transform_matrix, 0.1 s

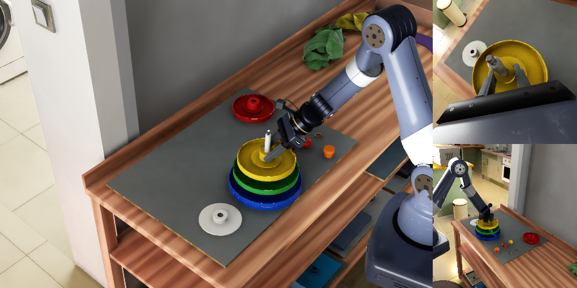R 532 -86 138, 56 36 -74, 55 -84 1, 40. Base. Camera 63 1135 1280, 35 -67 -65, -89 -46 0
matrix: 0.620 0.545 0.564 0.532 0.410 -0.838 0.359 -0.086 0.668 0.009 -0.744 0.138; gripper: 0.040
base: 0.000 0.000 0.000

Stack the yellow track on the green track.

matrix: 0.622 0.545 0.563 0.532 0.411 -0.838 0.357 -0.086 0.666 0.009 -0.746 0.136; gripper: 0.036
